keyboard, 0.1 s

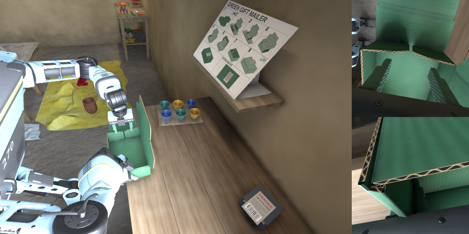R -140 750 380, 45 88 16, -33 0 94, 9. L -229 681 597, 0 100 0, 96 1 28, 66. Base. Camera 1553, 4 69 72, 100 -6 0

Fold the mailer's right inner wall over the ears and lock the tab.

R> x1 L> d1
